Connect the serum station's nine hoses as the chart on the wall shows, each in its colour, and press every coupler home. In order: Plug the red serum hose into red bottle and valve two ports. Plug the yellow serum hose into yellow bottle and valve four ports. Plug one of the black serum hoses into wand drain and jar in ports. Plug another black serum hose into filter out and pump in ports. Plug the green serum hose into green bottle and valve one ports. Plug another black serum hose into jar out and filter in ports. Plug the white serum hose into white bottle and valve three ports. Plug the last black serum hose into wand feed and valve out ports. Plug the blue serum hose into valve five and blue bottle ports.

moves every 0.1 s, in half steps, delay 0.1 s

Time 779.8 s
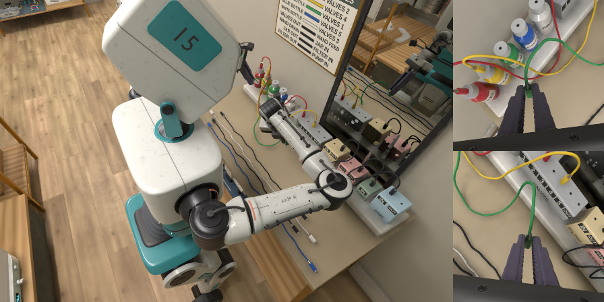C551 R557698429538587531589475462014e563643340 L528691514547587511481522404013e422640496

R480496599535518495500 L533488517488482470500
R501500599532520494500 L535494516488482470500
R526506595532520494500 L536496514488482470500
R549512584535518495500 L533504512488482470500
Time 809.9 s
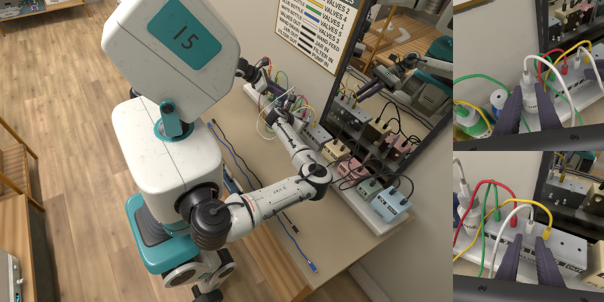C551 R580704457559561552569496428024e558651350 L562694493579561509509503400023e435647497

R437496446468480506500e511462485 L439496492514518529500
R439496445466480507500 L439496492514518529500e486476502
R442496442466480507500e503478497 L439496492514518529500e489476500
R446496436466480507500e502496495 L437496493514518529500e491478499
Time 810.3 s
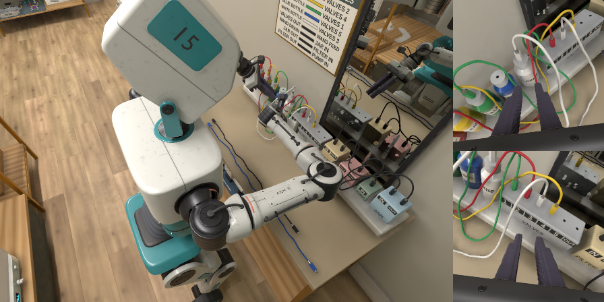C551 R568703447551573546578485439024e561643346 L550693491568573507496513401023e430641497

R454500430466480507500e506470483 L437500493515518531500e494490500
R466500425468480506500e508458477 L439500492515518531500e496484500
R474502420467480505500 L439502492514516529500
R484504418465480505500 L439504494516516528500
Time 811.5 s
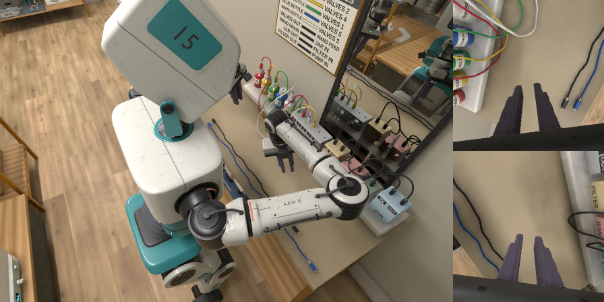C551 R556705394528596498596472501021e566632327 L508699487513597520444524421020e428636497

R506508418467480505500 L448534495514518529500
R504510419467482505500 L448538495514516529500
R506516418467482505500 L451540496516516528500e530504499
R506522420467480505500e500496485 L455542495516518528500e535504501
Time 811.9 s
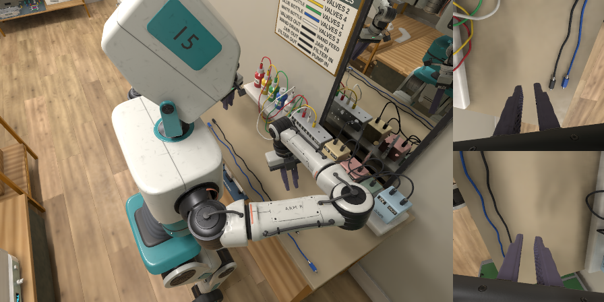C551 R557707376526594479595479522021e567632321 L497706485496595530429518432020e432637497

R504534425467480505500e499488498 L459546495514518529500
R503546434468480506500e499498509 L462550496514516529500
R504550447472482505500 L469548498512514525500
R504550462476486503500 L478544498511512521500
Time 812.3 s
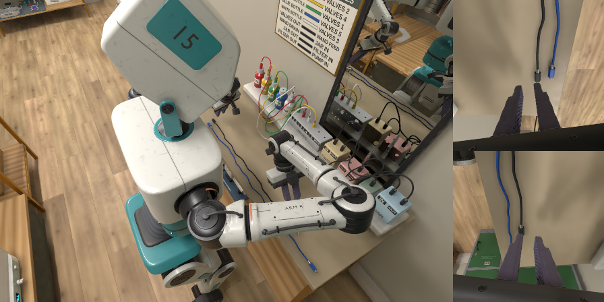C551 R558714360527588461591490540021e567631320 L488716484480589542418509443020e440639496

R502542478482488503500 L484536498509510516500
R501532487486492502500 L491524499507508512500
R499520492492496501500 L495514498503506507500
R499508498
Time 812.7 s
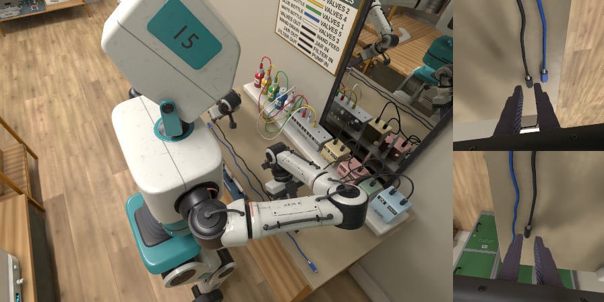C551 R559724354529582451587499549021e567637325 L484724484473582550413501450020e448643495

L500502500500500500500
hold
L500500500
hold
hold
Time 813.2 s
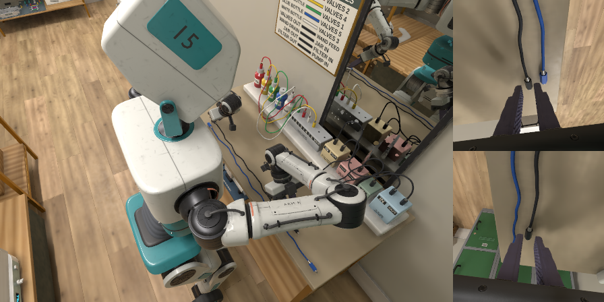C551 R559725353529582450587499550021e567637325 L484725484472582551413500451020e448644495

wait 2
R504514494 L495514509500498500500
R507528486 L492526516498496501500
R508530484499500503500 L490530519
R508526488 L492526516
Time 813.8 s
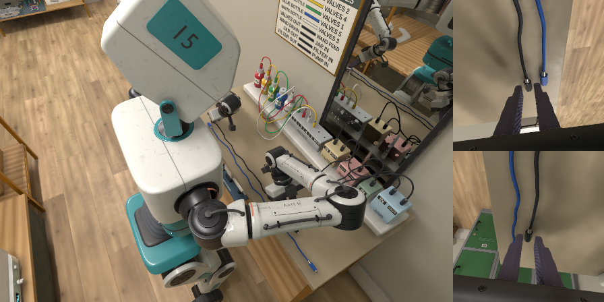C551 R560728352529582450587500550021e567639324 L483727486471582550413500450020e447645495

R503522492 L496522510
R501514497 L497514503
R502506499 L500506500
hold
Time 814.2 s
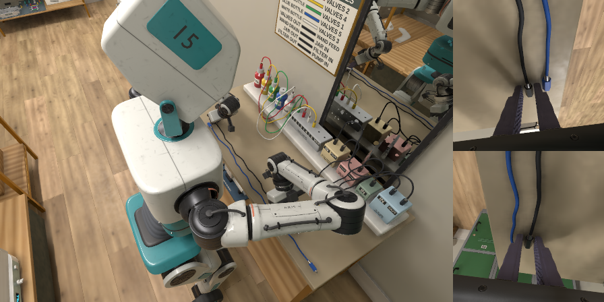C551 R561732350528582450587501550020e567641323 L481732488471582550414500450020e446646495

hold
R500502500502500499480 L500502500500500500480
hold
hold
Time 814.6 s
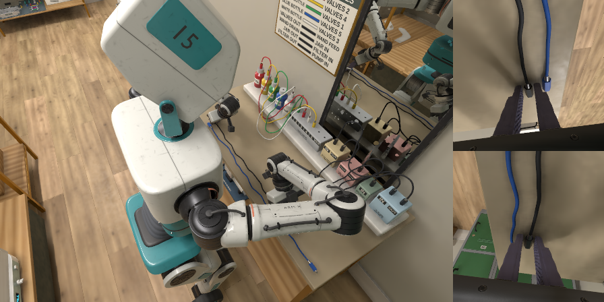C551 R561732350529582450587500550021e567641323 L481732488471582550413500450020e446646495

hold
hold
hold
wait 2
R502480506 L502480495
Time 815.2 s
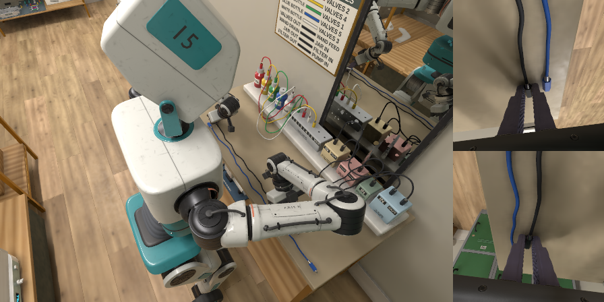C551 R561732350529582450587500550014e567641323 L481732488471582550413500450013e446646495

R505456511 L509452490499498498500
R505440513511506500500e501456476 L517428484495492489500
R508438514523514497500 L526416479491486478500
R511440517529518497500 L538416472489482472500
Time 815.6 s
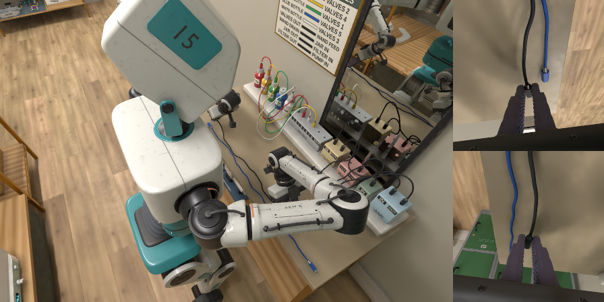C551 R562724352528583453588498548014e567636320 L483723486473584548415502448013e444643496

R515444522531518496500 L550428463489480472500e499466498
R521450524531520496500e494474442 L561446454489480472500
R524454527531520496500 L568460449488480470500
R527458530531518496500 L571476447486480471500
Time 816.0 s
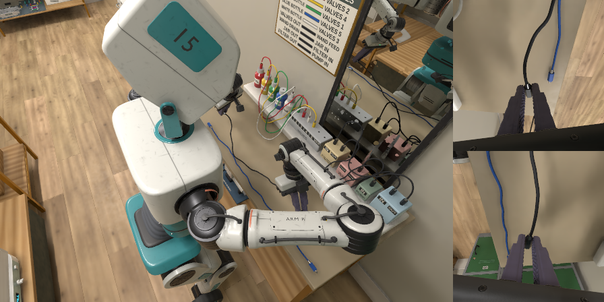C551 R565712356525592469593486534014e567629307 L494707478486592538425515436013e443635496

R530466531531518496500 L571488447486480471500
R536470535531518496500 L573488447488480470500
R538474536531518496500 L573488445488482470500
R540480535533518495500 L573490445487482468500
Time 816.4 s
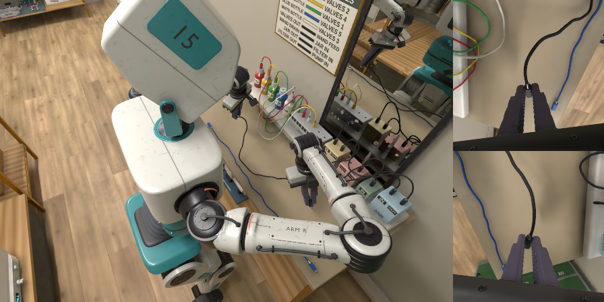C551 R571704363524596488596478516014e565627298 L510703466502596528440523423013e450634494

R540486534533520495500 L571490445487480468500
R538488534531520496500 L571490445488480470500
R540490535533518495500e492506475 L571490447488482470500
R540492535533518495500 L570490448488482470500
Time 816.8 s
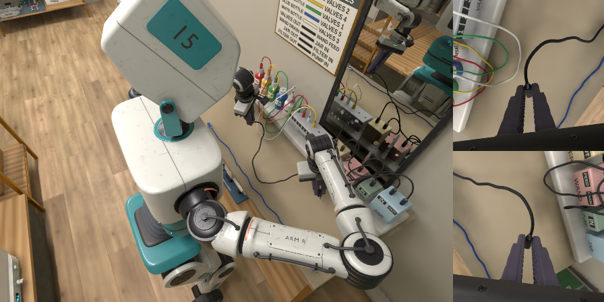C551 R580700371527596507596474496014e564629291 L525700454520596521459528413013e458636492

R540492534533518495500 L569490446487480468500
R538494534531518496500 L568490444487480468500
R540496534531518496500 L569490446488482470500e541506479
R540498534533518495500 L570490450490482470500
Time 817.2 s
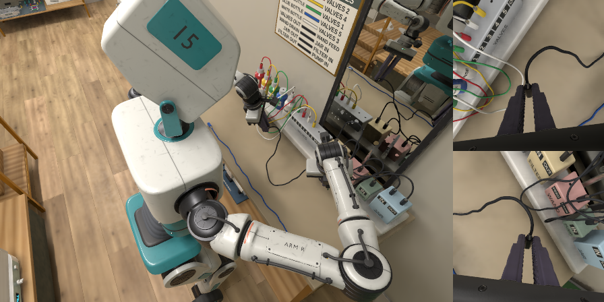C551 R589698379532591526594474476014e562632287 L541698443538591517479527406013e466638489

R540500534533520495500 L574492453489480468500
R537502533533520495500 L577496460487480468500
R537502533533518495500 L579500472488482470500
R537504533533518495500 L584504488488482470500
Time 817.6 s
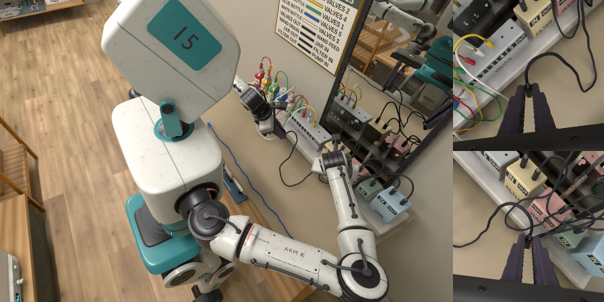C551 R597698386539582541588480457014e562637284 L557697433555582517499521402013e476642483

R537506533531518496500 L585506502487482468500
R537506533531518496500 L584510516487480468500e515534483
R536506535533518495500 L583512525490480470500
R538506534530518494500e503532514 L584512531490482470500
